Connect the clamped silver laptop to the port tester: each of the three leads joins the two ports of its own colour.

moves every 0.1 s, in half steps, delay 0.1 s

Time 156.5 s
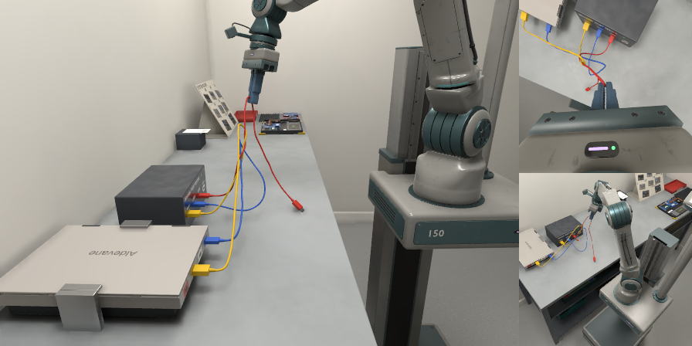C519 R494530473479597489455500589002e579456431

hold
hold
hold
R493496508498494504500
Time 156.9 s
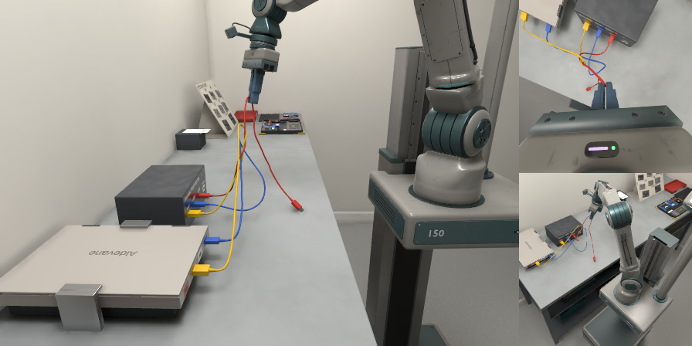C519 R494530473479597489455500590002e579456431

R487492517497488508500
R478488527495484510500
R474486530493480512500
R472484532493478512500
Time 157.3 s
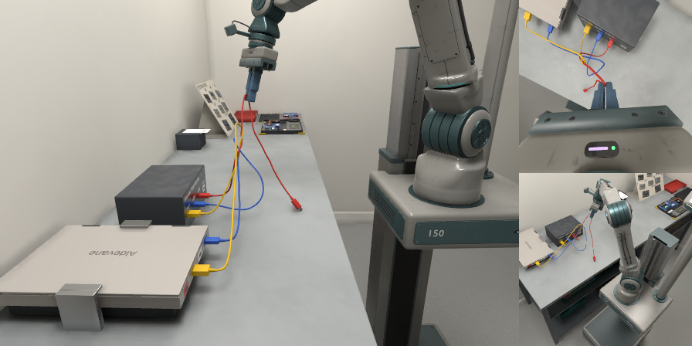C519 R492529476476596485449500586002e576456433

R472484532491478511500
R474484532491478511500
R476484533491478511500
R480484527493482510500
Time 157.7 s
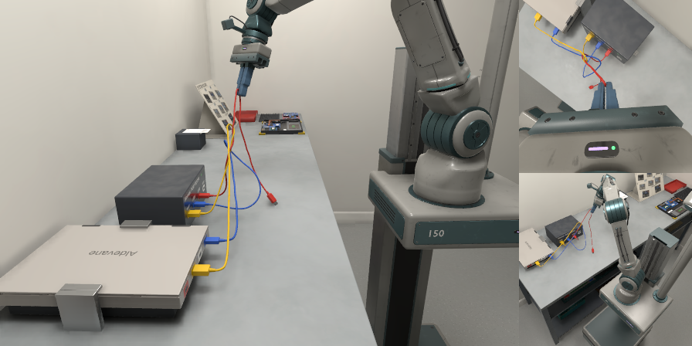C519 R486526483472593475435500576002e567460439

R485488521493488508500
R493492512496494504500
hold
hold
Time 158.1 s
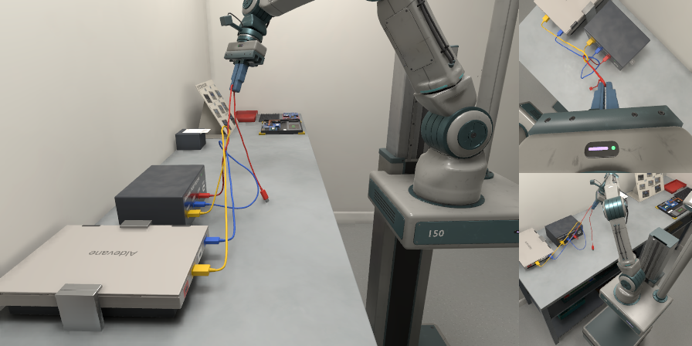C519 R482524487470590468427500569002e562463444

hold
hold
hold
hold
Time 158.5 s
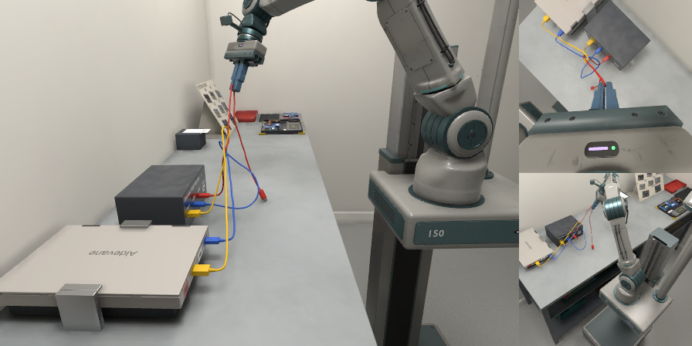C519 R482524487470590468427500569002e562463444

hold
R506508502502496500500
R514522505502490500500
R526538508500484498500
